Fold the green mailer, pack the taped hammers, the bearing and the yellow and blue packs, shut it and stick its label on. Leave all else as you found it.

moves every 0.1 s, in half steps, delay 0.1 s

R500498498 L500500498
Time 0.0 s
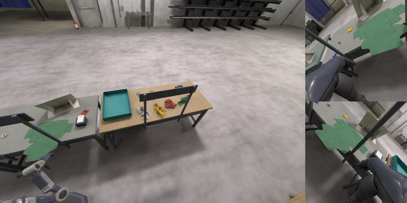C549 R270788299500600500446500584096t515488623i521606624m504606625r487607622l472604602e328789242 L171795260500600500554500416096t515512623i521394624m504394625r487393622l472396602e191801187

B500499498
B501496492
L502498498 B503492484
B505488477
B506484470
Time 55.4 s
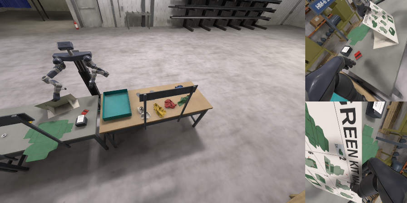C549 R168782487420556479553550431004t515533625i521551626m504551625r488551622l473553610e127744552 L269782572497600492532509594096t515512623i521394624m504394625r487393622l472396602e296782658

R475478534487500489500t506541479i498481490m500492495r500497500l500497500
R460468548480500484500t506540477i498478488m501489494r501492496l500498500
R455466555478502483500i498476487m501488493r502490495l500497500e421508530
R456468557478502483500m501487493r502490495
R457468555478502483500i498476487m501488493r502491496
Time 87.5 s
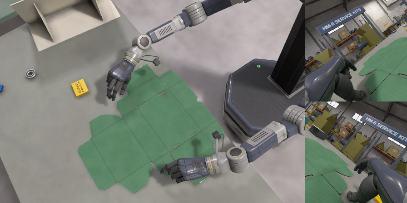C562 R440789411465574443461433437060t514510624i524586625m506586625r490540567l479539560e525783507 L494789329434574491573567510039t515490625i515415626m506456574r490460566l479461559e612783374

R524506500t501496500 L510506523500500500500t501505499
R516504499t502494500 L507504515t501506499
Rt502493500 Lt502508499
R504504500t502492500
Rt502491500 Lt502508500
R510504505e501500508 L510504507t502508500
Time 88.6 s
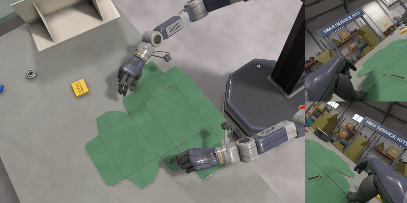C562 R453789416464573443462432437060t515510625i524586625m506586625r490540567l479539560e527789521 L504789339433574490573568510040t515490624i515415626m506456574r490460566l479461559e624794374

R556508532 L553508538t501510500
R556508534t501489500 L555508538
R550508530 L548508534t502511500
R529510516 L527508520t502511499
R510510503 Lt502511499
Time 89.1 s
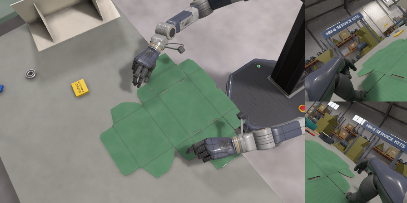C562 R466788425464573442462432438062t515508625i524586625m506586625r490540567l479539560e535798531 L518789348433573490573568511040t515490625i515415626m506456574r490460566l479461559e637803378

Rt502489499
hold
R506498498502498498500t501498500i500497500m500497500
R516462497504494498500t501505500i500496500m500496500r500501499 L498510498500508502500t502511499
R532434496508486497500t502523498i499489500m500489498r500500497l500500498 L494508496502514504500
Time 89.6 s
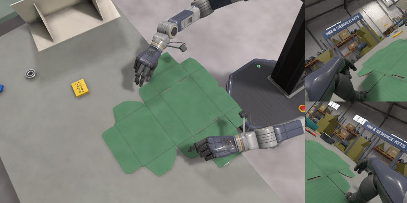C562 R468788426465574443462433436063t515507624i524585625m506585625r490540567l479539560e535798531 L519789348433574490573568511041t515492624i515415626m506456574r490460566l479461559e637803378

R565452495514478497500t503540492i499481498m500482496l500500497e475458514 L495508492502514504500
R589486493516470495500t499496500i500502500m500502500r500500501l500500501 L493508491500514506500e495488492
R599502494518468495500m500509502l500500502 L493508491500514506500t499507500
R601504492518466495500 L493508489500516506500t498505500
R601506490518466495500 L495508492500516506500t496504500
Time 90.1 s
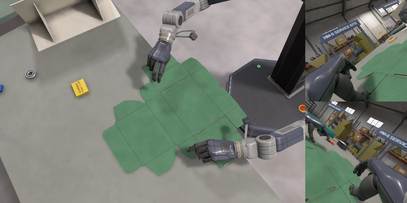C562 R487780424479582447476443422044t515520624i523579625m506579625r491540566l479539559e530790534 L518788347429571500571571502045t520495624i515415626m506456574r490460566l479461559e637800375

R603506490520466496500 L495508492500514506500t495503499
R603506492521466494500e483476491 L495506492500514506500t494503499
R601508492519470493500e485478489 L495502490499516508500t493503499
R597516491514476497500e493492487 L495500492499516508500
R581528494508484499500e503510492 L495500492500516506500t495502499
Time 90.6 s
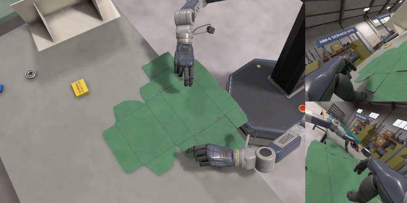C562 R515782422498591459500459409056t515511624i523582625m506582625r490540566l479539560e527785533 L516788344426566510566575492043t517493624i515415626m506456574r490460566l479461559e631798374

R546548498504492498500e514528501 L497500492500516506500
R514558499e524536506 L494498494500514506500t499501500
R502552500e524534506 L490496505502512506500t501500500
R500540502e516524505 L485496517500510504500t502499500
R502522502 L475498536t502498501
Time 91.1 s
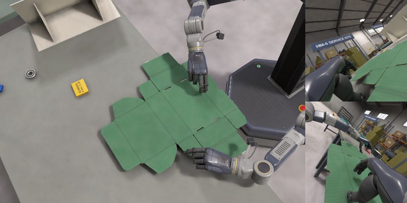C562 R526794421502593463506463407056t514512624i523582625m506582625r490540566l479539560e531791533 L514788343424562521560578484043t513494623i515415626m506456574r490460566l479461559e625792373

R492500495504498500500t501499500 L473496544500500502500
R469476480516488503500 L481498535
R447462464530480506500 L491498515
R438464449536476507500 L498498504
R436478443534476507500t499500500
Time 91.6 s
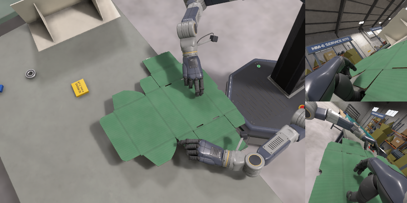C562 R520793418503597475515475404056t516511624i523582625m506582625r490540566l479539560e524782524 L508787351424561522559579483041t515492624i515415626m506456574r490460566l479461559e622794375

R451502454528480506500e487428403
R468526471523484508500
R483538489514490505500
R494536498
R498536504
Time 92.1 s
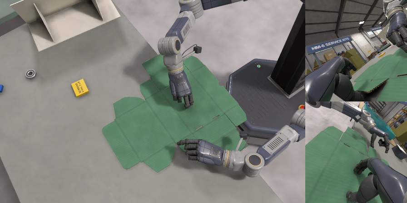C562 R508794408500600499532499405057t516510624i523582625m506582625r490540566l479539560e520765502 L508787351424561522559579483042t515492624i515415626m506456574r490460566l479461559e622794376

R496536504502502500500t498502500
Rt498503500
hold
Rt497504501m500502501
Rt497505501i501501501
L496502500
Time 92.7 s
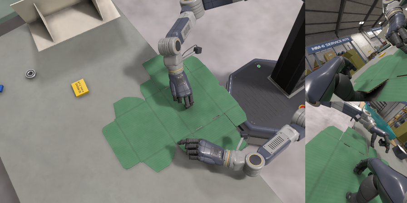C562 R508794407500600499533499405058t516509624i523582625m506581625r490540566l479539560e520765501 L509787351424561522559579483042t515492624i515415626m506456574r490460566l479461559e622794376

Rm500503501 L494502500
Rt496506500i500502500 Lt501499501
R498536506 Lt501498501
Rt495506500m500503501
hold
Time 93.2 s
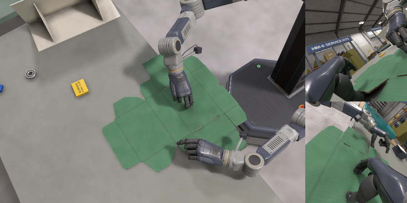C562 R508794408500600500532500405057t516510625i524582625m506582625r490540566l479539560e520765501 L508787351424561522559579483042t515493625i515415626m506456574r490460566l479461559e622794376

Rt495506500
hold
Rt495507500 L493496508498502496500t501498500
L480480525495504484500t501498499
L469464544494506475500e484452473
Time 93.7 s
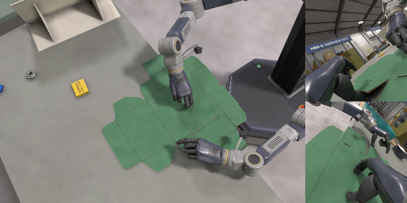C562 R508794408499600500532500405057t516510625i524582625m506582625r490540566l479539560e520765501 L507786352426563522561577481042t515492625i515415626m506456574r490460566l479461559e621793375

Ri501501501 L459456557494504477500t501498499
Rt494507499 L455462563495502484500
L453486569495500486500
Rt494507499 L453512567495500488500
Rm500502501 L459540559497500488500
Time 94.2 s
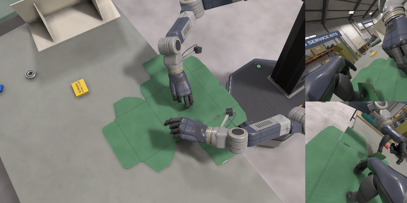C562 R508794408500600499532499405057t516511624i524583626m506583625r490540566l479539560e520765501 L497779369439577520573564475041t515492624i515415626m506456574r490460566l479461559e615783372

Rt493508499 L468554546497500490500t502499501
L480544525498500494500e491502507
L494516506500498496500t502501501e498496498
L505486490
Rt494507500 L512458479t502504500
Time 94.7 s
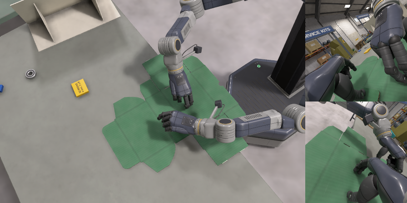C562 R508794408500600499532499405056t515512624i524583626m506583625r490540566l479539560e520765501 L492787377445582518578558475038t516489625i515415626m506456574r490460566l479461559e611782375

Ri500500499 L521432462t501504500
Rm500501501 L532426448t500503500
L543434441500502500500t498501500
Ri500499500 L554454452500506502500t498499500e530480474
L576484482504512506500t498499500e554518478
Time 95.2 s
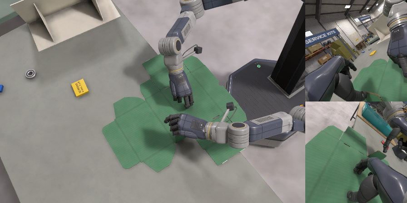C562 R508794408499600500532500405056t514511624i524583625m506583625r490540566l479539560e520765501 L500770365445581519577558474042t516493625i515415626m506456574r490460566l479461559e613774369

L596508509505518508500e567552487
L601518520505522508500e568560497
Rt495507500 L601518522505522508500e564556503
Ri500500501 L601518522505522508500e562554509
L601520522506524506500e557550514
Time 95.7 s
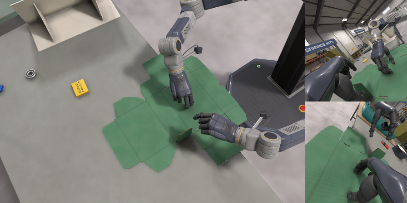C562 R508794408499600500532500405056t514511624i524582625m506582625r490540566l479539560e520765501 L524771367442576530568565465042t515492625i515415626m506456574r490460566l479461559e631786367

L601518522506524506500e555546518
Rt496506500m501502502 L601518522505522508500e554544522
L600518524506518506500
L596524524504514504500
Rt496506499 L582544524
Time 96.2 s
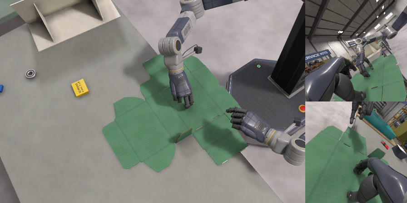C562 R508794408499600499532500405056t514511625i524582626m506582626r490540566l479539560e520765501 L555776374444570544554572456042t515492625i515415626m506456574r490460566l479461559e647799372

L560566525
L526586528e526546554
Rm501503501 L493582534e510534547
L464544545502502500500e492520529
Ri500501500 L452498548
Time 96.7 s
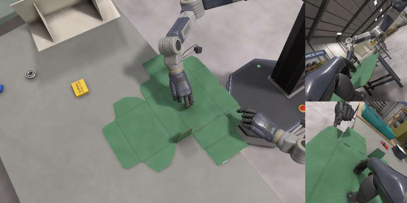C562 R508794408499600499532499405056t515511624i524582626m506582626r490540566l479539560e520765501 L564794382444569546553572455042t515492625i515415626m506456574r490460566l479461559e656812386

Ri500500499 L463454537498502496500
Rt497506500m500503501 L476430530496500494500
L471434542494500494500
Ri499500500 L461452557493500491500t500498500
L455478567491500489500e472476474
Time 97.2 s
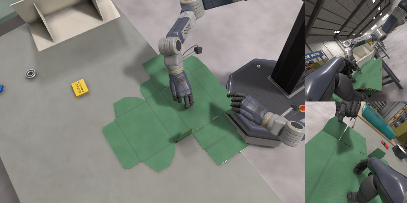C562 R508794408499600499532500405056t515511624i524582625m506582625r490540566l479539560e520765501 L556782393447572545555569453043t515494625i515415626m506456574r490460566l479461559e650808381

L453506569491498489500t501497500e475486486
L457534563493498491500t501496500e480500502
L466548552495500492500
Ri500500501 L480542531494500494500
Rm501503502 L491524511
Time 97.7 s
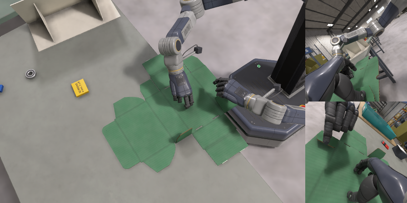C562 R508794408499600500532500405056t515511624i524583625m506583625r490540566l479539560e520765501 L544786410455581538562559448040t515491624i515415626m506456574r490460566l479461559e643805379

L500494496
L509466483
L521438464
L530424450t500501500
L535428441t500502500
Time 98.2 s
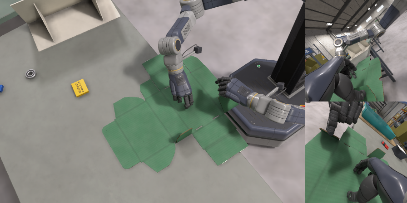C562 R508794408499600499532499405056t515512624i524583626m506583625r490540566l479539560e520765501 L547778406455581537562558447039t515490624i515415626m506456574r490460566l479461559e642802376

L532444444e513460467
L519470467e510476481
Rt498505500 L505492490
hold
hold
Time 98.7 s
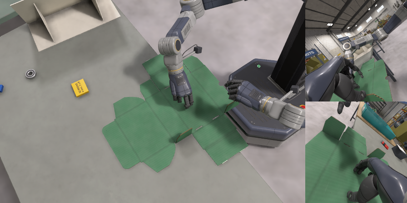C562 R508794408499600499532499405056t515511624i524582626m506582625r490540566l479539560e520765501 L553768396455581537562558447041t515491624i515415626m506456574r490460566l479461559e644795369

R487498509498502500500t498502501i499503500m500506501 L476502520496494494500t500497500i500502500
R475464516490506497500t498501501m500507501e494492524 L453504538493488489500t500489500i500511500
R449446532472514496500t500497500i500503499m500504500e492506554 L446506548491488487500t500489500
R428448549458518497500t502495500i501501500m500499499e497532570 L454508549491488489500t500490500i500511500
R418458554454522496500t502496499m500497499e505546571 L463524539491486489500t500491500
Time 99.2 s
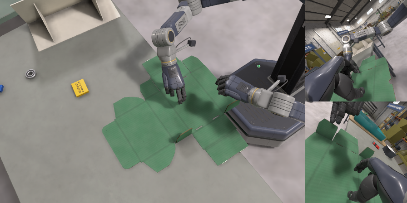C562 R500787412501599486526486404060t513512625i523586625m507589626r490540566l479539560e519765507 L543769404460586530570550449026t515482625i515425626m506456574r490460566l479461559e638791367

R416464552454522494500e511548559 L470546522493486489500t500498500i500506500
R416466550454522494500e516550547 L482560505493486489500t500497500
R416466548454522496500t500499500e517548533 L492564495493486489500t500497499i500506499
R416468548454522496500e519544519 L500564496494490494500t500488498i501512497m500500498r500500498l500500498
R418480544454522494500e519544508 L502564500496496496500t500499500i499500500m499500500r500500499l500501500
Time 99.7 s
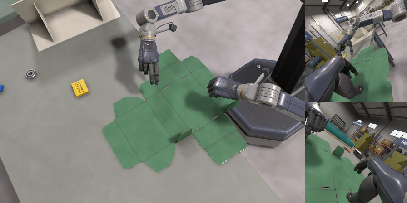C562 R476776424497583445505445417063t515508624i524586626m507586625r490540566l479539560e522778523 L538784407466592519581539456015t515475624i515434625m506456574r490460566l479461559e636791368

R428522528454520494500 L502556500i499496501m500500501r500500501l500500501
R443562510460518497500 L500546498r500500501l500500501
R477570488476512498500 L500534498
R510554471 L502524500
R529528456 L504512500
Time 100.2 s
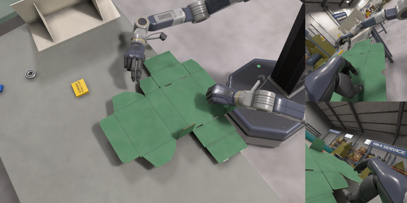C562 R461785427489561422492421439063t515508624i524586626m507586625r490540566l479539560e530793520 L537796407467593518582537456014t515473624i515433626m506456575r490460566l479461560e640798372

R534508452 L498500498498502498500
R522500470 L470478478491510487500
R509498491 L439458455482520475500e403388454
R502500498 L428462444478524470500t499501500e390374469
L432478441478524472500t499500500e396390496
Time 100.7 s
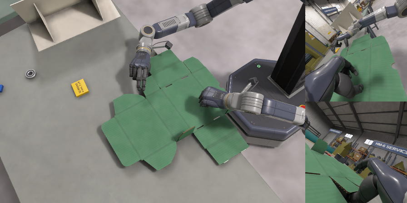C562 R466787419489562422492421439063t515508624i524586626m507586625r490540566l479539560e532796516 L529792399481598511581522445015t516474624i515433626m506456575r490460566l479461560e629787368

L450502450482520477500
L467526465485516481500
L483538483491510489500
L496538494
R502500500t501501500 L502538496
